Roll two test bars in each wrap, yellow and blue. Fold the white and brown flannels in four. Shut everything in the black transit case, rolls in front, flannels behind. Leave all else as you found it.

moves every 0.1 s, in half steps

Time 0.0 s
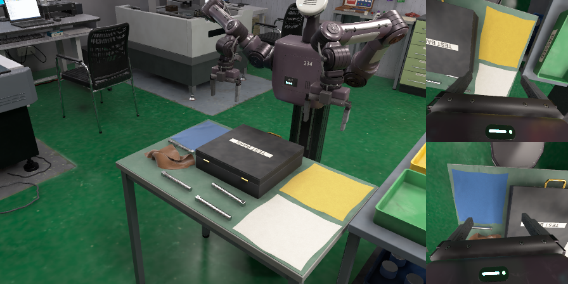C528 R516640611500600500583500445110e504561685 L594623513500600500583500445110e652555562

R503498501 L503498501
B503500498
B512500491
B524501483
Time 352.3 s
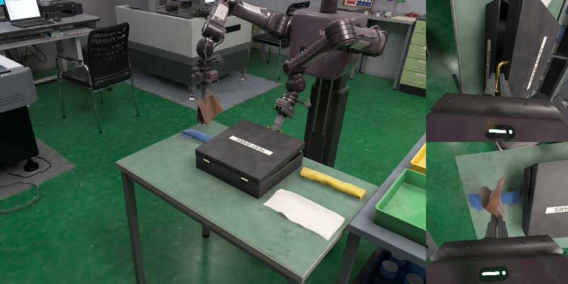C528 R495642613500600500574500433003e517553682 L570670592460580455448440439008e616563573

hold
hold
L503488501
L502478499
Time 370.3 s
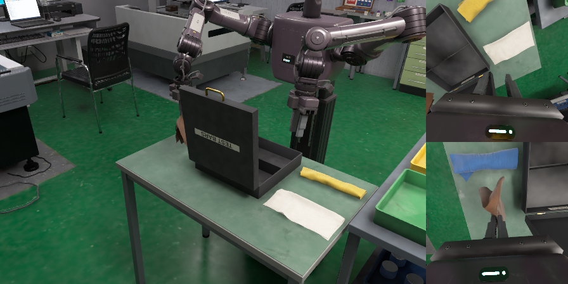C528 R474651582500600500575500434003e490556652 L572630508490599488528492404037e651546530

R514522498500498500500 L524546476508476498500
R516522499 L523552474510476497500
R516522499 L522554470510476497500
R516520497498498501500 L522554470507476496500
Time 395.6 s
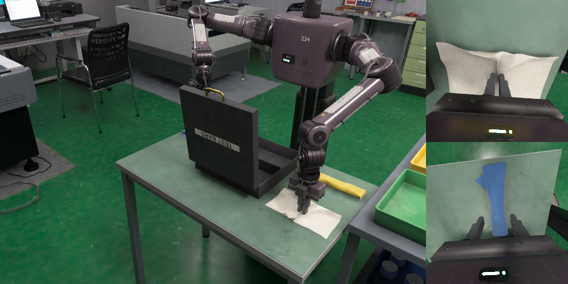C528 R492671615500600500567500574059e485570682 L582694489500600500574500433008e636583520

L503502501500500500500
hold
L503502501500500500497
hold
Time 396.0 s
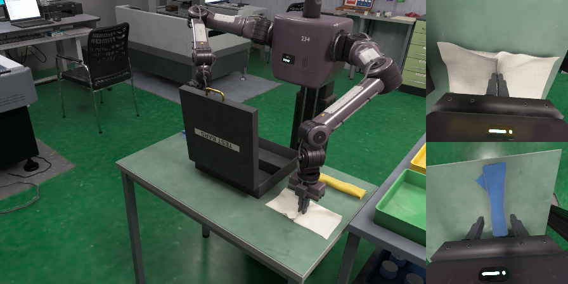C528 R492671615500600500567500574059e485570682 L582694489500600500574500433002e636583520

L503502501500500500505
hold
L503502501500500500497
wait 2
L503502503500500500497
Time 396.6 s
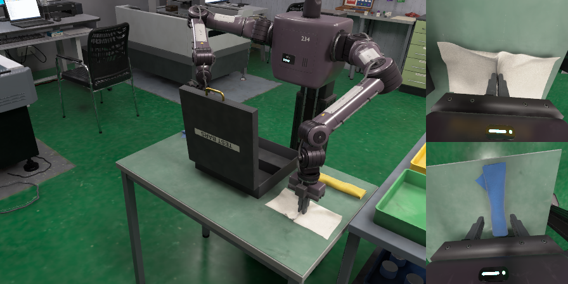C528 R492671615500600500567500574059e485570682 L581694489500600500574500433002e636583520

hold
hold
L504502501
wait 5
L503500501
L503496501
L503490501
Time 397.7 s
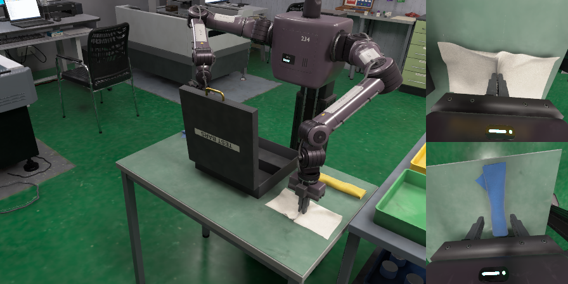C528 R492671615500600500567500574059e485570682 L582693489500600500574500433002e637583520

L503484501
L503480501
L503478501
L501476502
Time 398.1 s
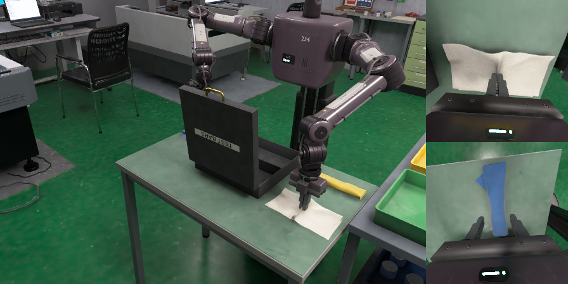C528 R493671615500600500567500574059e485570682 L582689489500600500574500433002e638581520

L501476502
L501480502
L501482502
L503486501
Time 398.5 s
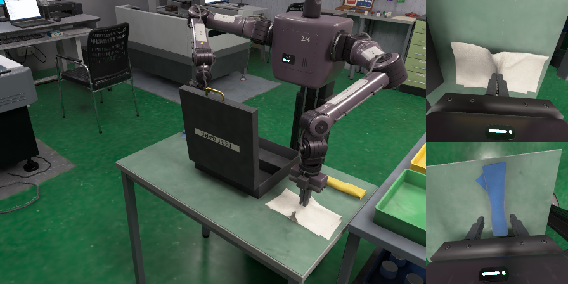C528 R492671615500600500567500574059e485570682 L582685489500600500574500433002e639579520

L503492501
hold
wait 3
L503504501
L503510501
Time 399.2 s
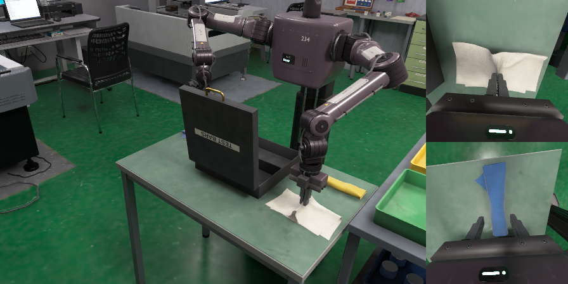C528 R493671615500600500567500574059e485570682 L582685489500600500574500433002e639579520

L501512502
L501514502
L501516502
L501516504
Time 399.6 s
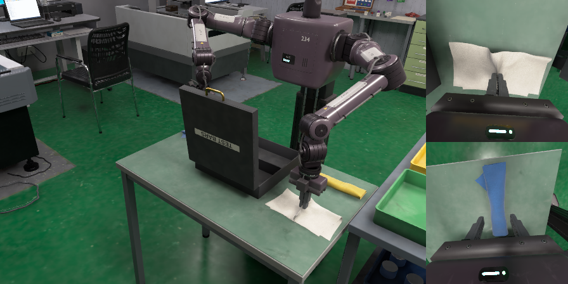C528 R492671615500600500567500574059e485570682 L582689489500600500574500433002e638580520

L501514502
L503512501
L503512501
L503510501
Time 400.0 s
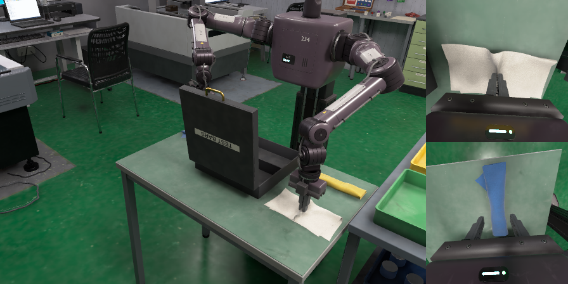C528 R493671615500600500567500574059e485570682 L582692489500600500574500433002e638582520

L501506502
L501504502
L501504502
L503504501
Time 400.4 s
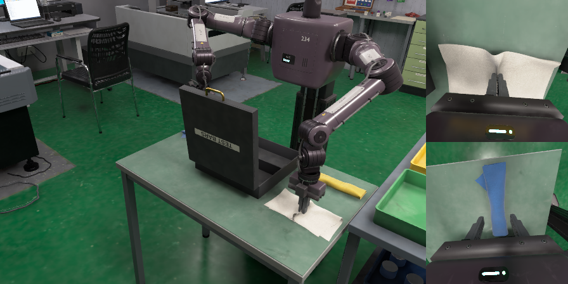C528 R492671615500600500567500574059e485570682 L582693489500600500574500433002e637583520

L503502501
L503502501500500500510
L503502501500500500505
L503502501500500500507
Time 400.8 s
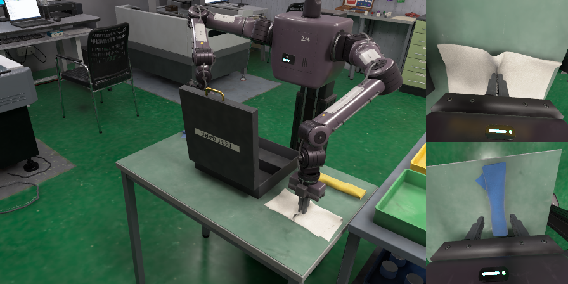C528 R492671615500600500567500574059e485570682 L582694489500600500574500433005e637583520

hold
hold
hold
L503502501500500500510
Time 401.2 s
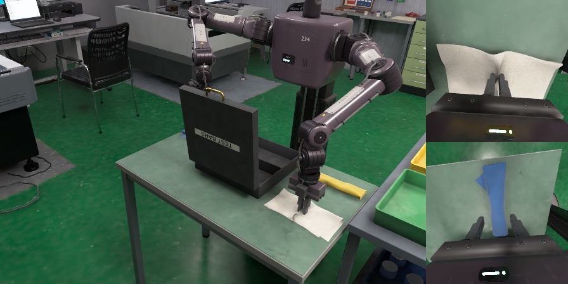C528 R492671615500600500567500574059e485570682 L582694489500600500574500433014e637584520

hold
L503502501500500500506
hold
L503502503500500500506
